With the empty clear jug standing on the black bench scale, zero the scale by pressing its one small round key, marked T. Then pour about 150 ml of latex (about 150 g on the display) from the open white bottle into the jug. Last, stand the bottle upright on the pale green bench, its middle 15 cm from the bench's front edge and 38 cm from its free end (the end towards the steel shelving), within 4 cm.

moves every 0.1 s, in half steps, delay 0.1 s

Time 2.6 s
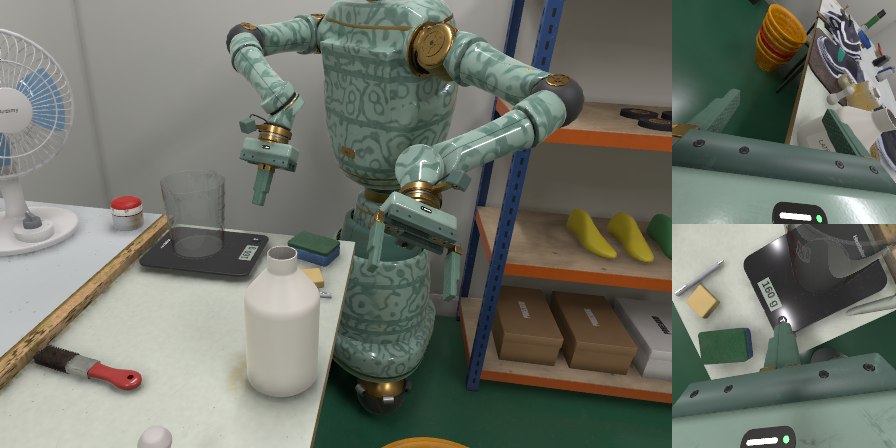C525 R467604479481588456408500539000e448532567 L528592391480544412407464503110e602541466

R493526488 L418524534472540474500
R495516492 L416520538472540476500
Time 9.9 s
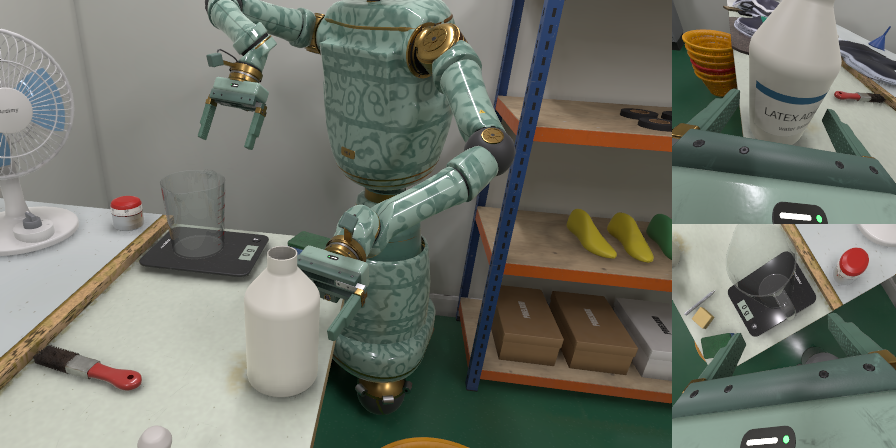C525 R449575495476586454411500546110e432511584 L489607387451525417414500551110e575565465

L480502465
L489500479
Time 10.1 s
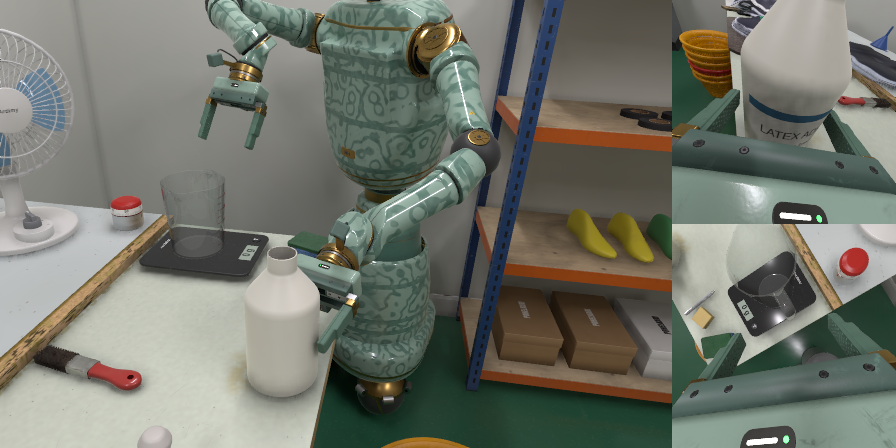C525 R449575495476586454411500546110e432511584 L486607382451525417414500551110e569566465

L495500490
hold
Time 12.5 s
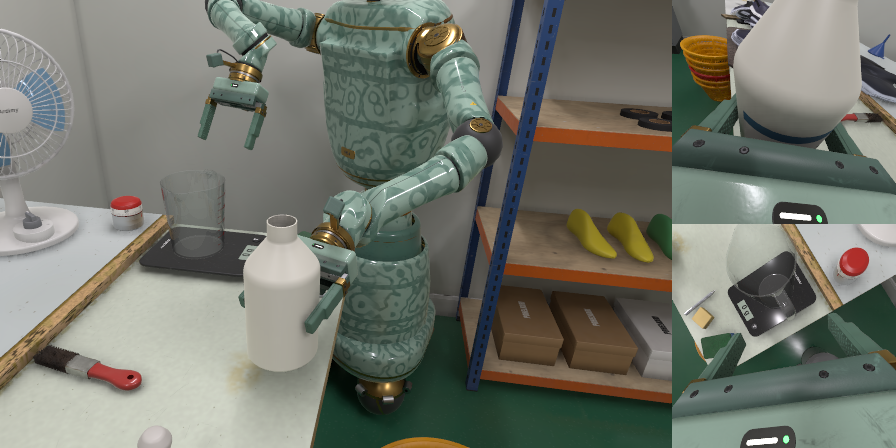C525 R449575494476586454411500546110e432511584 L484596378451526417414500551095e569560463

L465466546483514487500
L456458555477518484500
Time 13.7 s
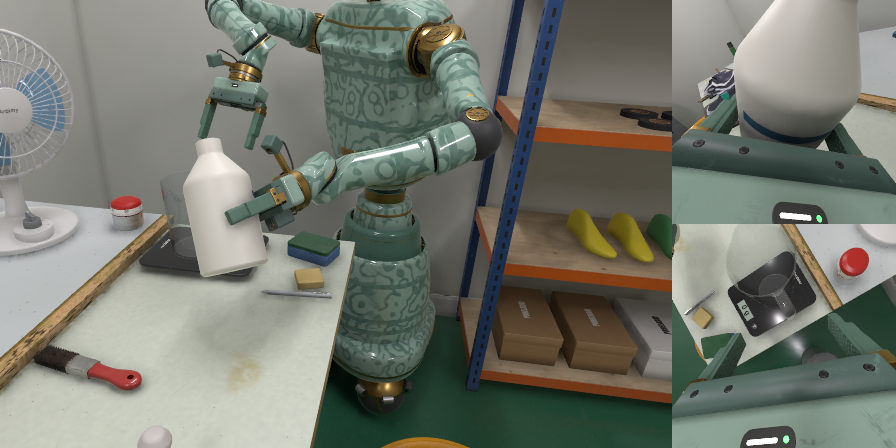C525 R449575494476586454411500546110e432511584 L458579410428510431447557563095e567555460

L465488544475520482500
L467488546475520482500
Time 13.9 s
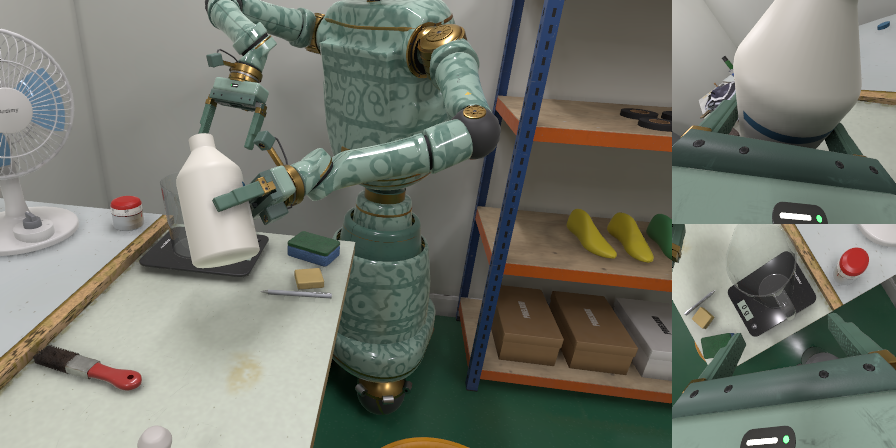C525 R449575494476586454411500546110e432511584 L454578415424510435457566561095e566554460

L467488544475518482500
L469488542475518480500
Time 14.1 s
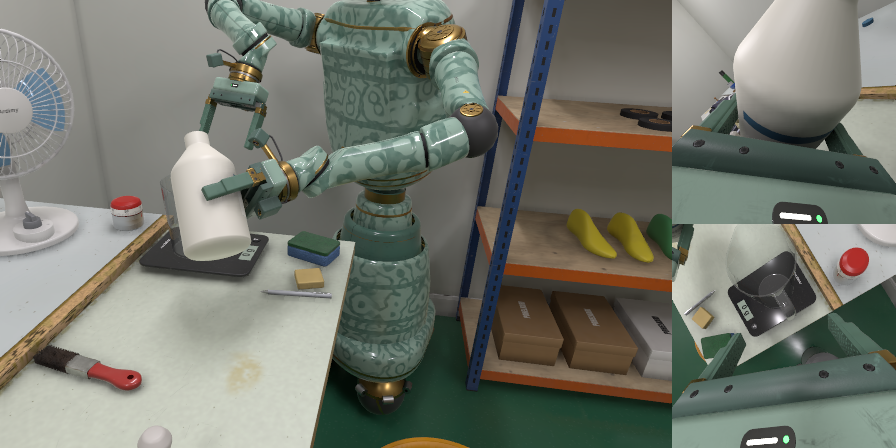C525 R449575494476586454411500546110e432511584 L451577420420509440466575557095e565553460

L471488538473516482500
L476484532471514482500
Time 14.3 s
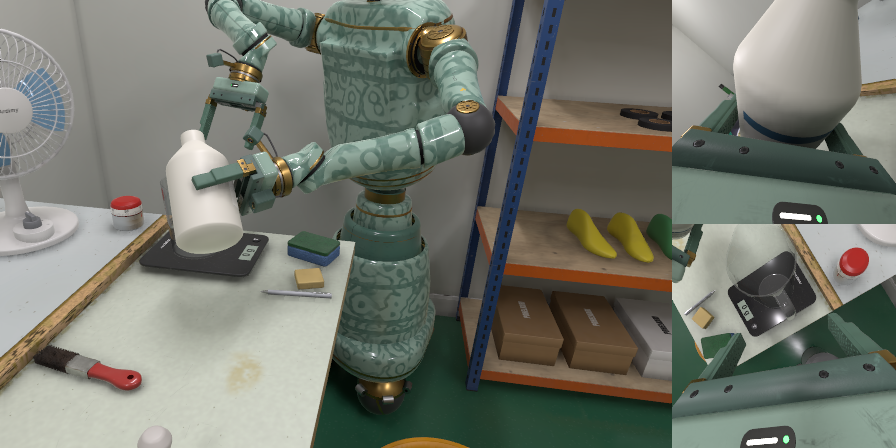C525 R449575494476586454411500546110e432511584 L447577424417510445475582552095e563552459

L482484525469510484500
L487480519467508486500
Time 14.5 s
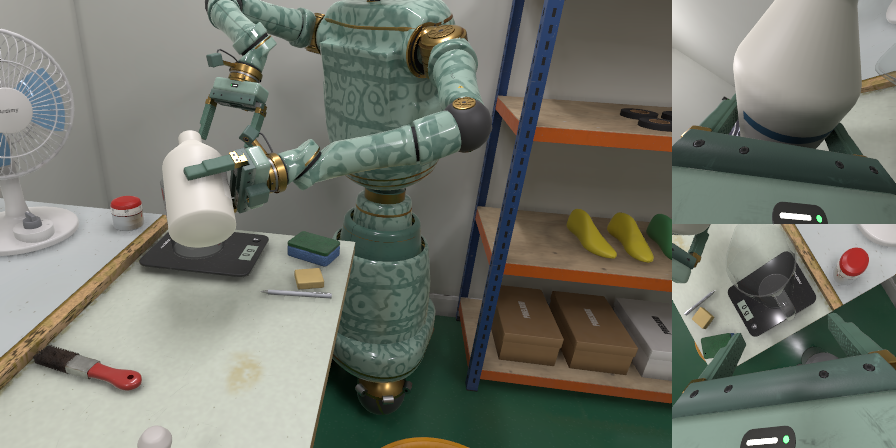C525 R448575494476586454411500546110e432511584 L444575427415509448483588543095e561551459

L493480513467504486500
L496478506467502488500
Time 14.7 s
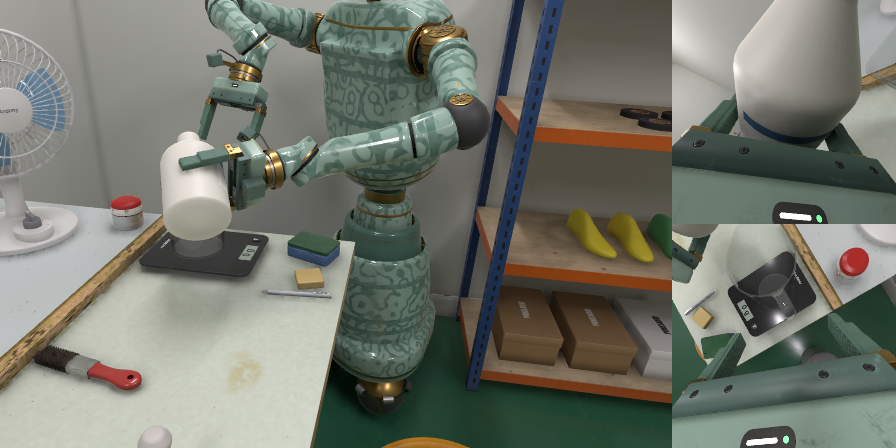C525 R449575494476586454411500546110e432511584 L443574429414508449489594533095e560550459

L500478502469502492500
L502482502476502494500
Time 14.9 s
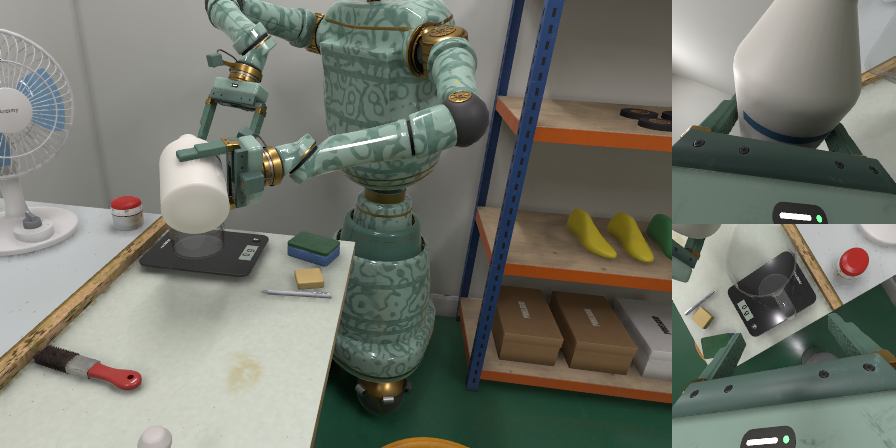C525 R449575494476586454411500546110e432511584 L442572430414506449494598521095e559548458

L502484502482500495500
L500486504484500495500
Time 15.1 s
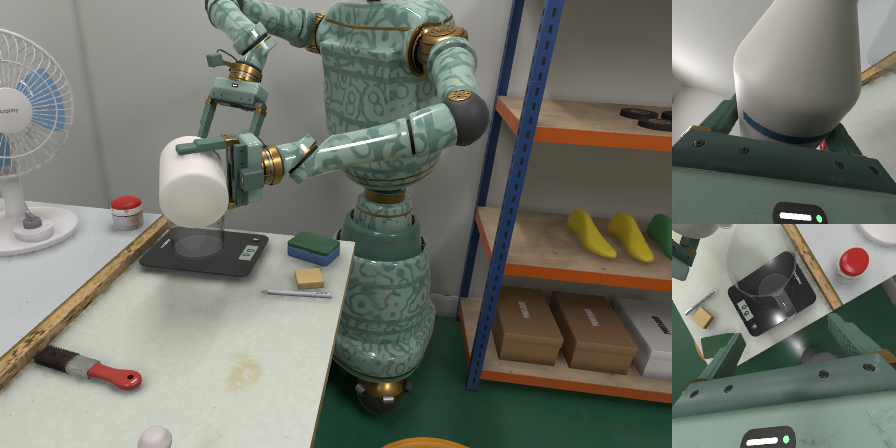C525 R449575494476586454411500546110e432511584 L442570430414503449497599512095e560548458

L500488504488500497500
L500490502490500499500
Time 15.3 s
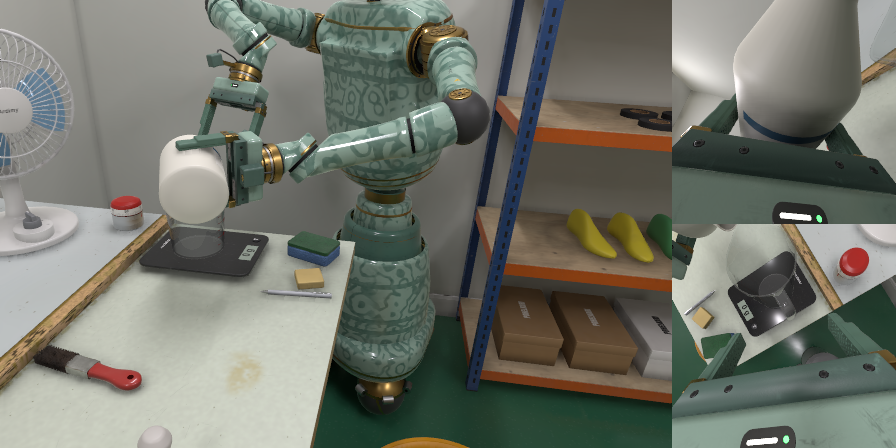C525 R449575494476586454411500546110e432511584 L442569430414502449498600506095e559547458

L500492502492500499500
L500492502494500498500
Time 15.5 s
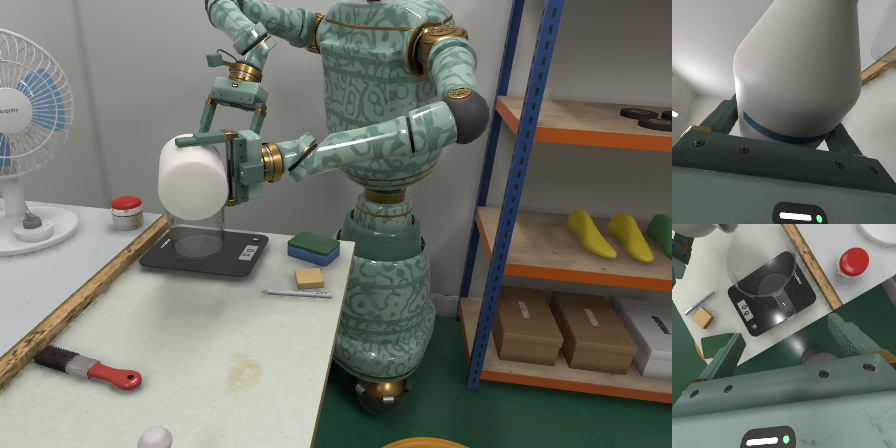C525 R448575494476586454411500546110e432511584 L442568430414500449499600502095e559547458

L500492504494500498500
L502492504494500498500
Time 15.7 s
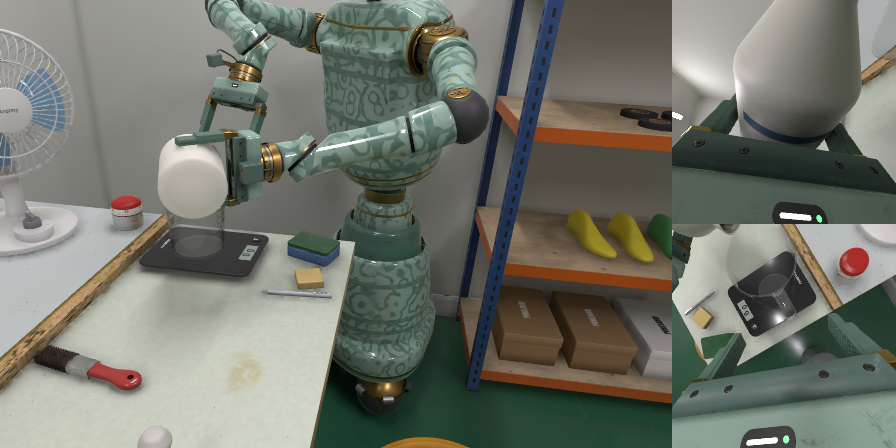C525 R449575494476586454411500546110e432511584 L442568430414500449500600499095e559547458

hold
L500496500498500500500
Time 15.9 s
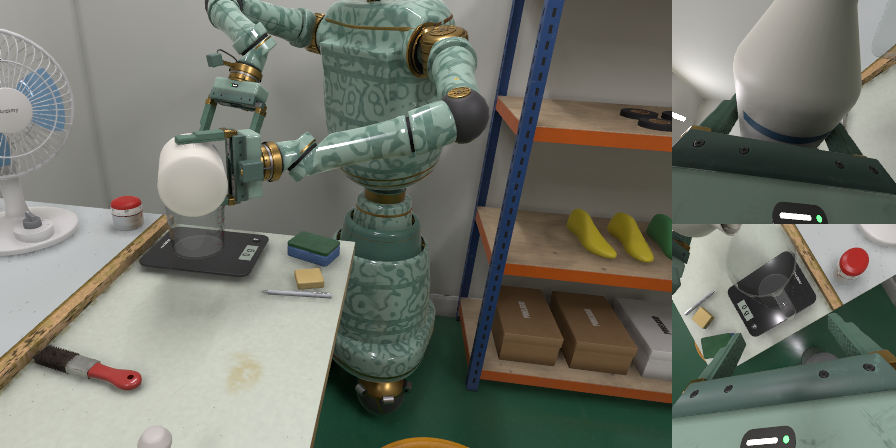C525 R448575494476586454411500546110e432511584 L442568431414499449501600497095e559547458

hold
L500496502
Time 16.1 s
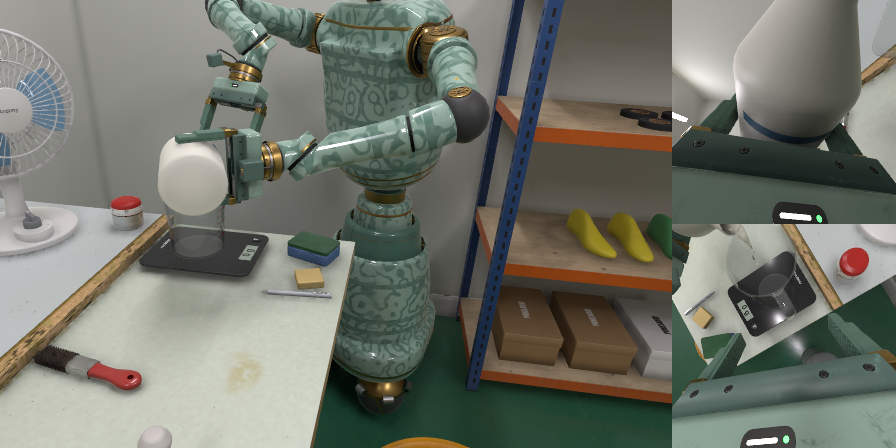C525 R449575494476586454411500546110e432511584 L442568430414499449501600496095e559547458

hold
hold
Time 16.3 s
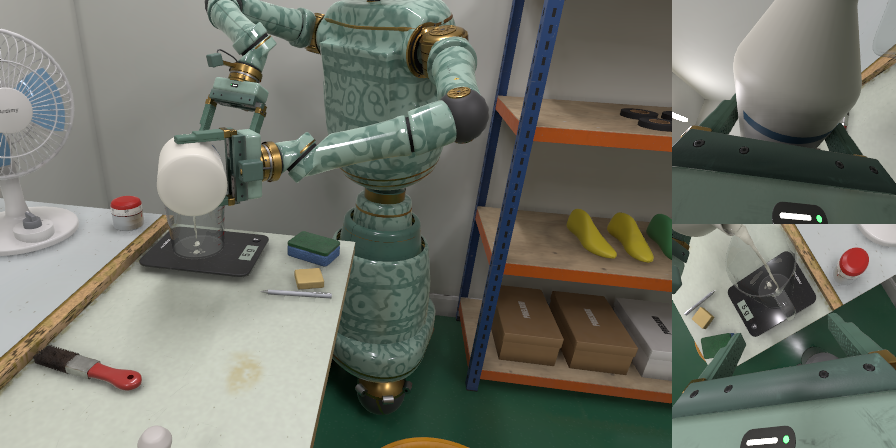C525 R448575494476586454411500546110e432511584 L442568430414499449501600496095e559547458

hold
hold
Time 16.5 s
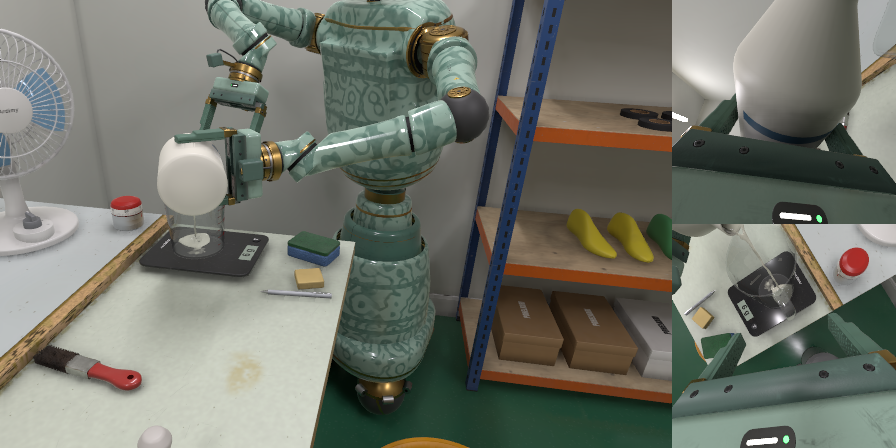C525 R449575494476586454411500546110e432511584 L442567430414499449501600496095e559547458

L502496502498500500500
hold
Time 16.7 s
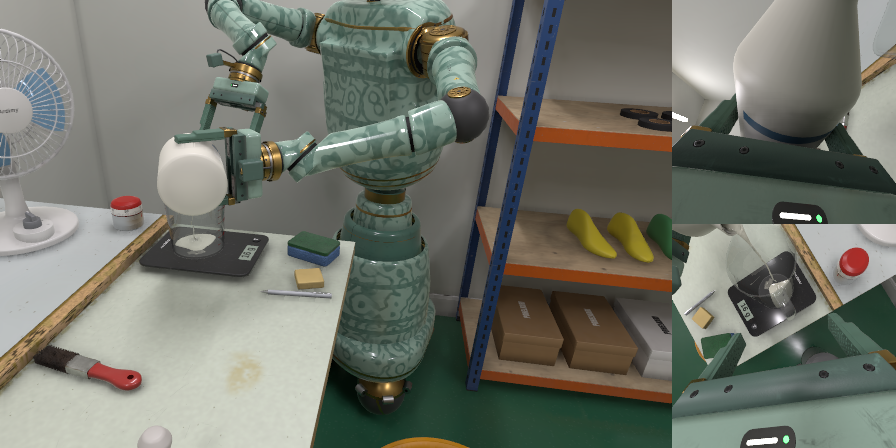C525 R448575494476586454411500546110e432511584 L442567430414499449501600496095e559547458

hold
L500496502
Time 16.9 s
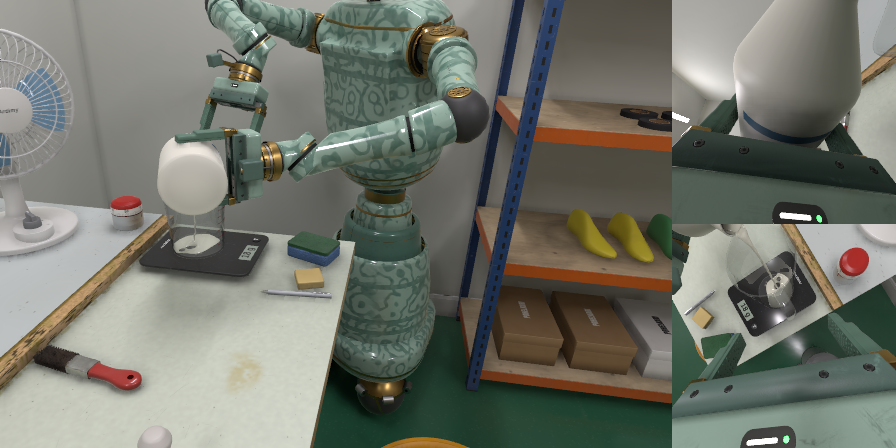C525 R449575494476586454411500546110e432511584 L442567430414499449501600496095e559547458

L500496502498500500500
hold
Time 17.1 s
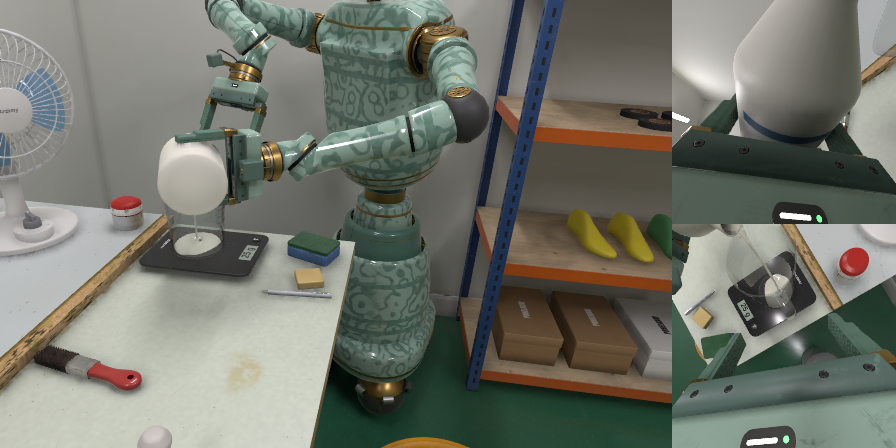C525 R449575494476586454411500546110e432511584 L442567430414499449501600496095e559547458

L502496502498500500500
hold
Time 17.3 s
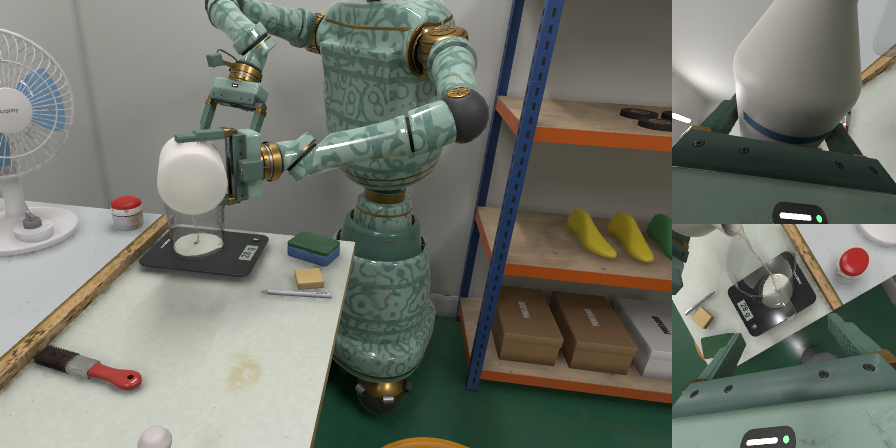C525 R449575494476586454411500546110e432511584 L442567430414498449501600495095e559547458

L500496502498500500500
L500494502
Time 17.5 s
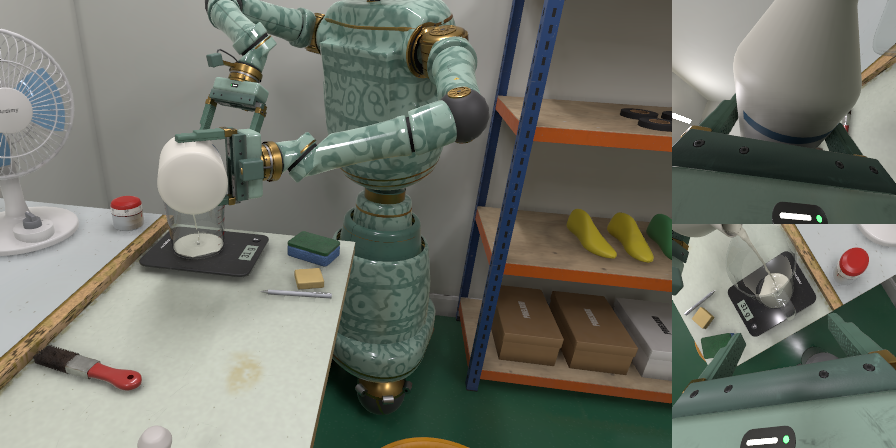C525 R449575494476586454411500546110e432511584 L442567430414498449501600494095e559547458

hold
L502496502498500500500
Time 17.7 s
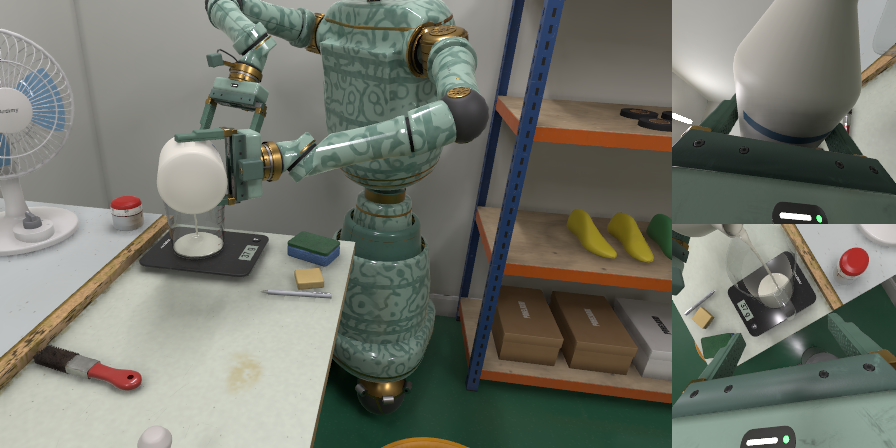C525 R449575494476586454411500546110e432511584 L442567431414498449501600494095e559547458

L502496502
hold
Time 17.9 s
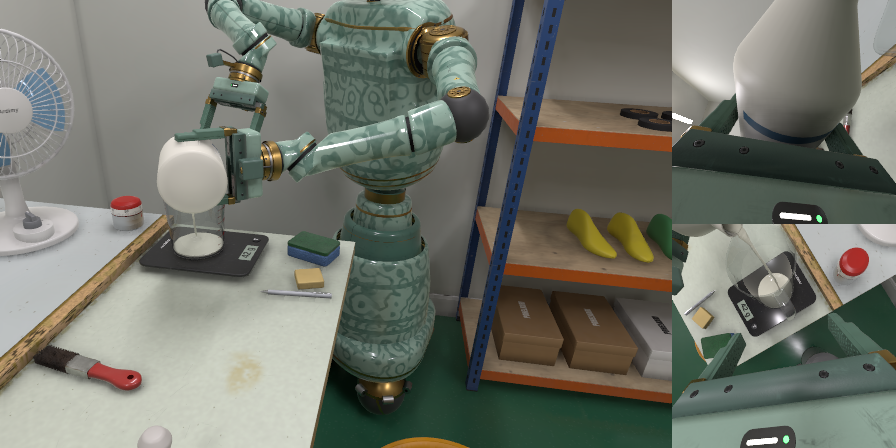C525 R449575494476586454411500546110e432511584 L442567431414498449501600493095e559547458

L500494502498500500500
hold
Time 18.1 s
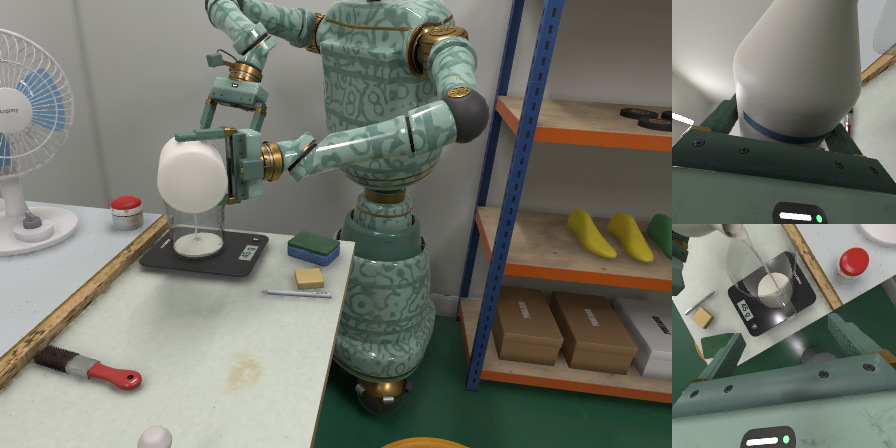C525 R449575494476586454411500546110e432511584 L442567431414498449502600493095e559547458

hold
hold
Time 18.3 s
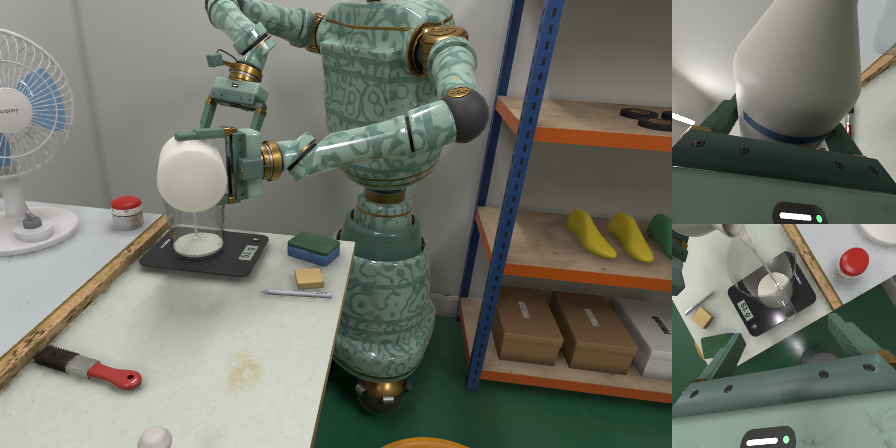C525 R449575494476586454411500546110e432511584 L442567431414497449502600492095e559547458

L500496502498500498500
hold
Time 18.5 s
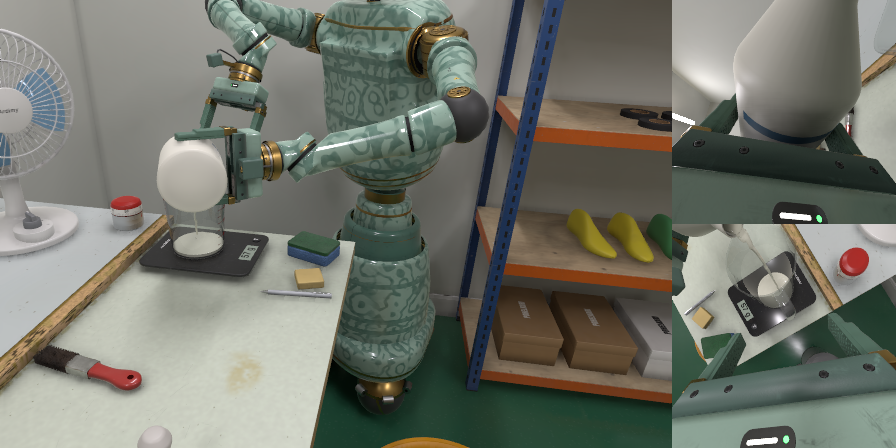C525 R449575494476586454411500546110e432511584 L442567431414497449502600492095e559547458

hold
hold
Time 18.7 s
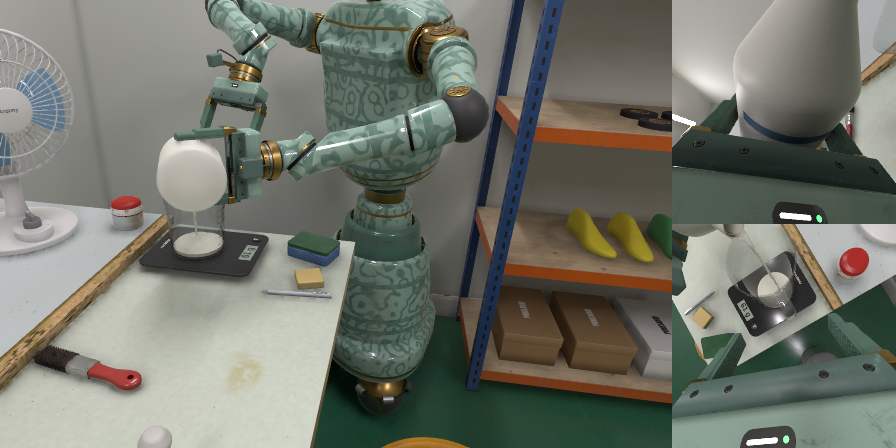C525 R449575494476586454411500546110e432511584 L442567431414498449503600491095e559546458

L502494502498500500500
hold
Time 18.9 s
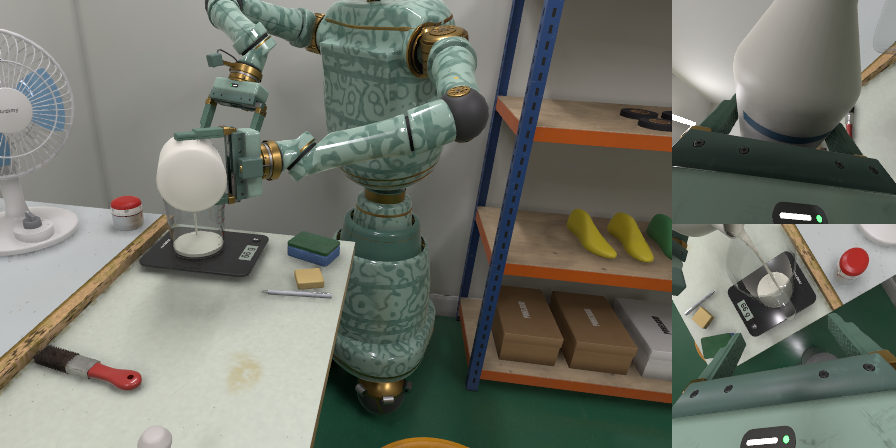C525 R449575494476586454411500546110e432511584 L442567431414498449503600491095e559546458

hold
hold
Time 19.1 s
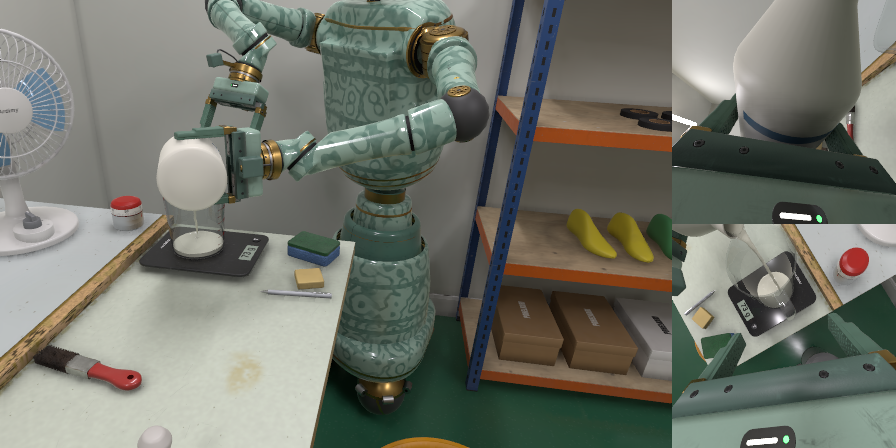C525 R449575494476586454411500546110e432511584 L442566431414498449503599490095e559546458

hold
hold
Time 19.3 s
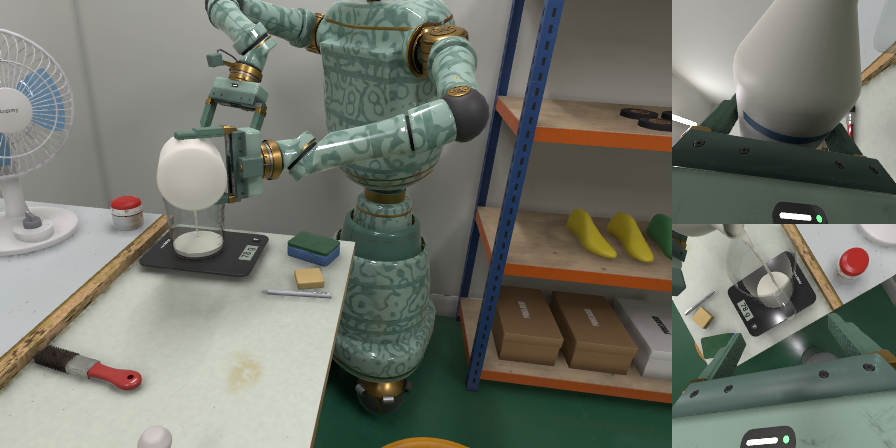C525 R449575494476586454411500546110e432511584 L442566431414498449503599490095e559546458

hold
hold
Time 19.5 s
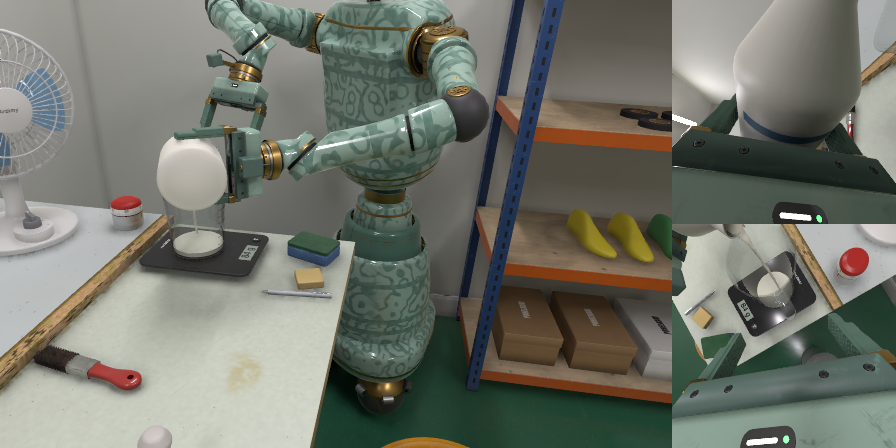C525 R449575494476586454411500546110e432511584 L442566431414498449503599490095e559546458

hold
hold
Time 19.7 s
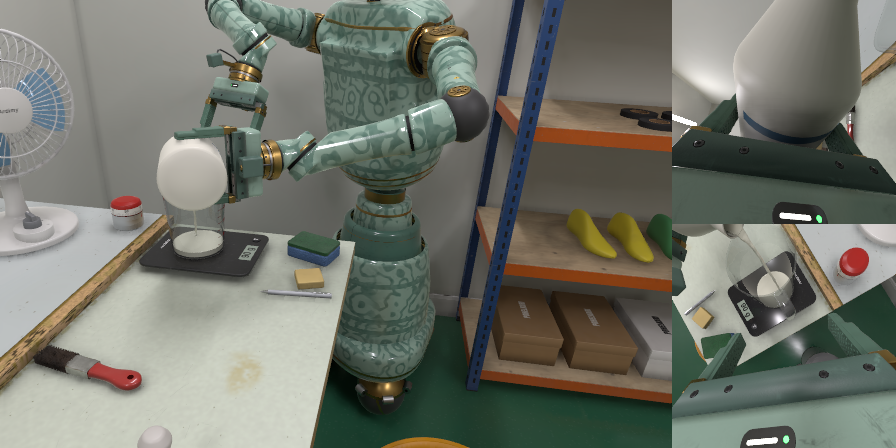C525 R449575494476586454411500546110e432511584 L442566431414498449503599490095e559546458

L500496502498500500500
hold
